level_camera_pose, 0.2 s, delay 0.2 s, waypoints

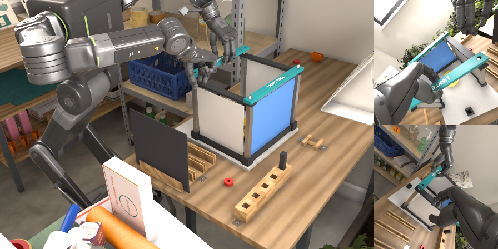R 11 542 1033, 7 100 7, 58 -9 81, 23, tips 15 28 125, 24 66 126, 7 66 126, -10 40 66, -22 39 59. L 91 561 1222, 0 100 -1, -70 1 71, 20, tips 16 -28 124, 23 -63 126, 7 -63 125, -10 -43 56, -22 -42 51. Base. Camera 1629, -3 56 83, 100 5 0
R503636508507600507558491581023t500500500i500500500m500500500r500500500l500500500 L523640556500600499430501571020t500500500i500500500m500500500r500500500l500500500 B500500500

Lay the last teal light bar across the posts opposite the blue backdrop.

R503636508507600506558491581023r500501499 L523643556500600499430501571006t502471489i498517494m498513494 B500500501
